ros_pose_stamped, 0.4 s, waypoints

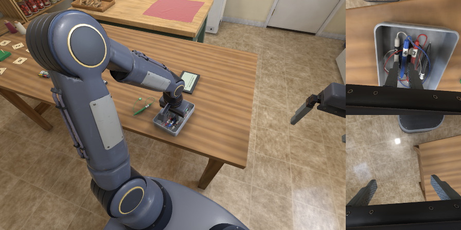R 403 -208 262, 0 0 -100, 0 100 0, 110. L 416 211 31, 14 -2 -99, 8 100 0, 17. Camera 37 33 624, 52 26 -81, 45 -89 0
right_pose: {position: {x: 0.4031, y: -0.2077, z: 0.2621}, orientation: {x: 0.001, y: -1.000, z: 0.000, w: 0.001}}
right_gripper: {position: 0.1100}
left_pose: {position: {x: 0.4160, y: 0.2108, z: 0.0306}, orientation: {x: 0.042, y: 0.997, z: -0.005, w: 0.072}}
left_gripper: {position: 0.0174}

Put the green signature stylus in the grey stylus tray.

right_pose: {position: {x: 0.4031, y: -0.2079, z: 0.2621}, orientation: {x: 0.001, y: -1.000, z: 0.000, w: 0.001}}
left_pose: {position: {x: 0.4146, y: 0.2176, z: 0.0734}, orientation: {x: 0.046, y: 0.996, z: -0.005, w: 0.071}}
